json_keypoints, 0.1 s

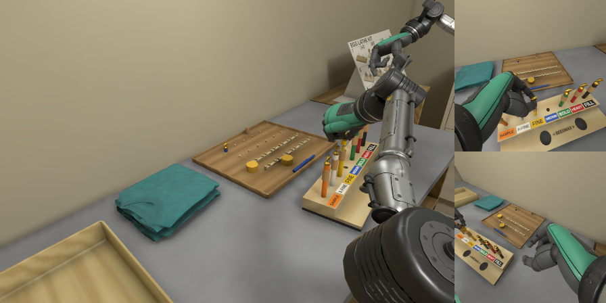R 613 -285 232, -20 54 -82, 94 34 0, 11, tips 15 29 125, 15 65 126, 6 43 74, -10 41 66, -21 39 59. L 549 53 162, 11 -49 -86, -99 -17 -3, 0, tips 16 -37 124, 17 -55 125, 7 -44 67, -10 -42 60, -21 -40 54. Base. Camera 257 687 489, 66 -57 -48, -68 -73 -7
{"right": {"points": [636.4, -349.9, 330.1, 598.4, -290.0, 232.1, 627.3, -279.4, 232.1], "thumb": [15.1, 28.5, 124.6], "index": [15.2, 65.5, 125.7], "middle": [5.9, 43.0, 73.7], "ring": [-9.8, 40.6, 65.8], "little": [-21.2, 39.4, 59.2]}, "left": {"points": [535.6, 112.5, 265.2, 539.3, 51.7, 161.4, 559.0, 55.0, 162.0], "thumb": [15.6, -36.9, 123.8], "index": [16.7, -55.2, 125.5], "middle": [6.6, -43.5, 67.2], "ring": [-9.8, -41.6, 59.8], "little": [-21.3, -40.3, 53.9]}, "base": [0.0, 0.0, 0.000]}

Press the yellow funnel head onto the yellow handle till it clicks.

{"right": {"points": [636.6, -350.0, 329.9, 598.7, -290.1, 231.9, 627.3, -279.6, 231.9], "thumb": [15.1, 28.6, 124.6], "index": [14.3, 65.6, 124.8], "middle": [5.7, 43.2, 74.0], "ring": [-9.8, 40.7, 65.3], "little": [-20.9, 39.3, 59.2]}, "left": {"points": [535.6, 110.9, 261.8, 539.0, 51.4, 157.2, 558.7, 54.7, 157.9], "thumb": [16.3, -40.5, 122.8], "index": [17.2, -51.2, 124.4], "middle": [6.6, -43.5, 67.3], "ring": [-9.9, -41.8, 59.6], "little": [-21.1, -40.5, 53.4]}}
